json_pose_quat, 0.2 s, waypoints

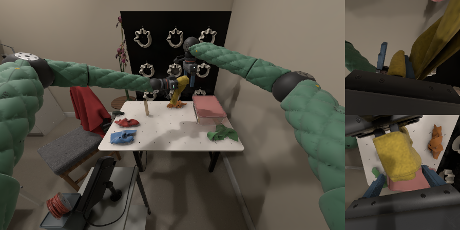R 944 -74 320, 0 -1 -100, 94 34 0, 95. L 935 -57 330, 35 -94 2, 94 35 -7, 4. Base. Head 2 36. Camera 155 4 636, 80 3 -60, 4 -100 0
{"right": {"position": [0.944, -0.074, 0.320], "rotation": [0.001, 0.574, 0.819, -0.003], "gripper": 0.095}, "left": {"position": [0.935, -0.057, 0.330], "rotation": [0.573, 0.380, 0.587, -0.427], "gripper": 0.004}, "base": [0.000, 0.000, 0.000], "head": [0.035, 0.630]}

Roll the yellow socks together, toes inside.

{"left": {"rotation": [0.573, 0.381, 0.586, -0.427], "gripper": 0.000}, "head": [0.034, 0.628]}
